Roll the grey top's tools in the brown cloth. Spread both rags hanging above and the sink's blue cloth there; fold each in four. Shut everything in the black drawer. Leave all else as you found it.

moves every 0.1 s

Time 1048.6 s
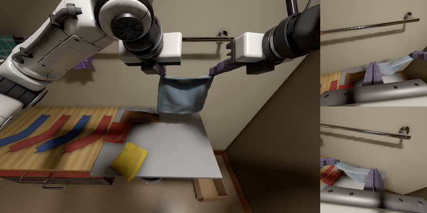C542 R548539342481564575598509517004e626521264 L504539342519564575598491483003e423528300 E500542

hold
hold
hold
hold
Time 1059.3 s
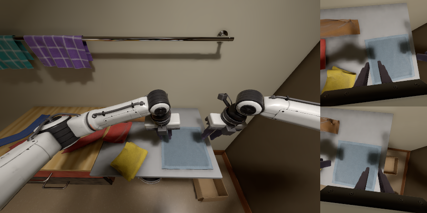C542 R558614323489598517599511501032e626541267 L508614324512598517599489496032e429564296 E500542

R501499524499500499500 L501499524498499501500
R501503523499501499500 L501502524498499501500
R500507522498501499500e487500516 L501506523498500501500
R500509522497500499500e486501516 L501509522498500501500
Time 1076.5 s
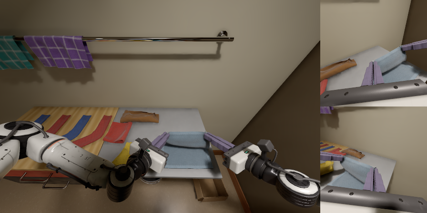C542 R554605321458542581590511541005e639541230 L509605321547543577586496450004e406562289 E500542

R501504517497502499500 L499505515497496502500
R501505518497502499500 L499506516497496502500
R501507516 L499507515498497501500
R501509511499501499500 L499508510
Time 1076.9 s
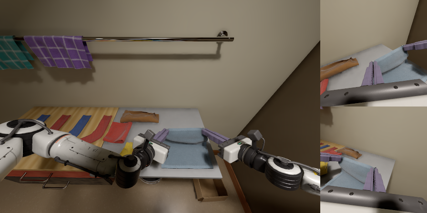C542 R554608328460545580591512539005e638544236 L509608328542546578589496454004e408562290 E500542

R501506500501501500500 L500506499501503499500
R501502490504500500500 L500502491504506498500e491500495
R500499483506500500500 L500499485506507498500
R500499481507500500500 L499499484506507498500
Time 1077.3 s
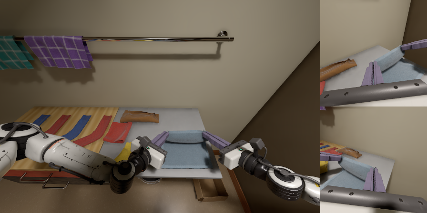C542 R555609323460540583592509539005e638545235 L509609323550540577584497446004e405562288 E500542

R500501482507500500500 L499501484506507497500
R500502485507501500500 L500501486506507497500
R500502487507502501500 L500503486506507497500
R500503487507502501500 L500503487506508496500
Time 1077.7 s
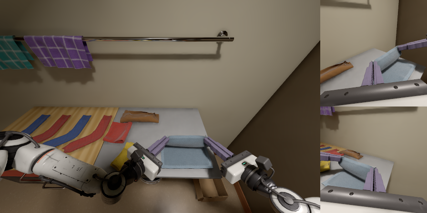C542 R555609317461531587592506539005e638547233 L509609318559532574579498439004e399566283 E500542

R500504487508502500500 L499504487506508495500
R500505487508502500500 L499504487506507496500e490505489
R500506487508502501500e496514508 L500506487506507496500e493506490
R500508486508502501500 L500508487506506495500e494509489
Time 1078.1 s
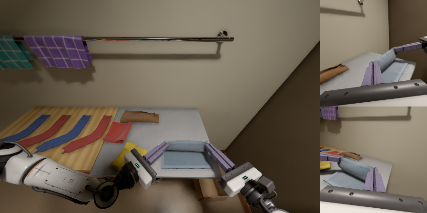C542 R555612311464519591593502536005e637552235 L509612311570519569570499429004e394568277 E500542

R499510487508503501500 L499510486506505494500e497512489
R500512487507503501500 L500511486506505494500
R500511488506502501500 L500512488505505496500
R500511490505501501500 L500512490504504497500
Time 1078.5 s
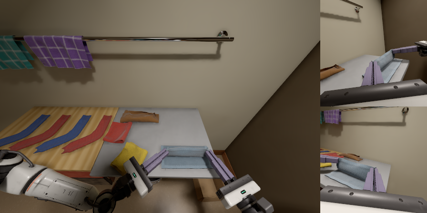C542 R554616305467508594594500533005e634561238 L509617306576508565565500424004e394573273 E500542

R500510493504500501500 L500509493503503497500
R500508495 L500507495501502498500
L500504497
hold
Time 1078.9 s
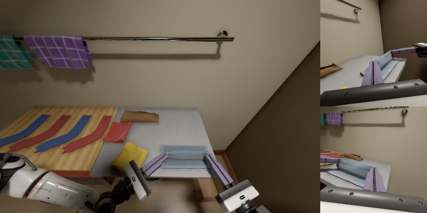C542 R554619303467506594594500533005e632564238 L509620304577505563563500423004e394575272 E500542

hold
hold
R500502498501500500521 L500501499501500500522
R501503496 L499502497
R501503495 L499501496
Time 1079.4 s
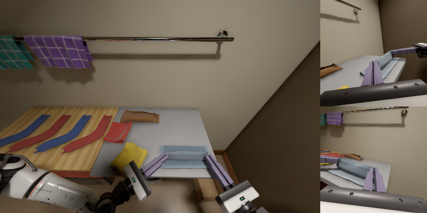C542 R554620303467505594594500533007e632565238 L509620303577505563563500423004e394576272 E500542

R501501495 L499500496
R501501496 L498501496
R501500496 L497501495
R503500494 L496500494
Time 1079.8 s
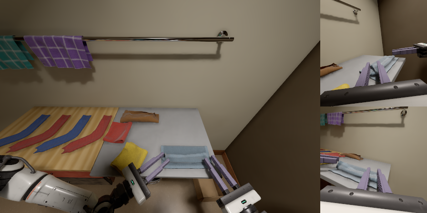C542 R555620300467505594594500533026e632565238 L508620301577505563563501423026e394576271 E500542

R505499492 L493498492
R506499491 L492498491
R506498491 L492498491
R510496491498499499500 L488496491499501501500e485495486
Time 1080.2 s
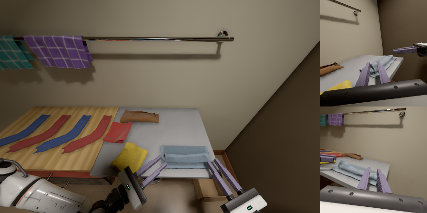C542 R558620297467505594594500533026e633563236 L505619297577505563563500423026e391575268 E500542

R515493490495497498500 L485493490498502502500e479489483
R518491489495496498500 L483492490498502502500e478486482
R517492490495497499500 L485493491498502502500e479486482
R510495495 L491495495e487491488
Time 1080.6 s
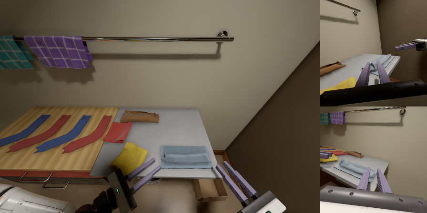C542 R565617292463513592593500537026e638550229 L497616293579510561561500421026e381570260 E500542

L497498498500501500500e496497496
R501501500
hold
R500500501500500499504
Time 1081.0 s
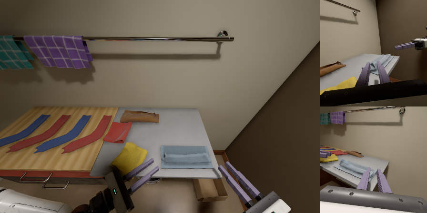C542 R566616292463513592593501538026e638548228 L497616292579510560561500420026e380569259 E500542

R498499506498498499500
R497498512495497499511
R497498518493496499500
R496497522492495498518
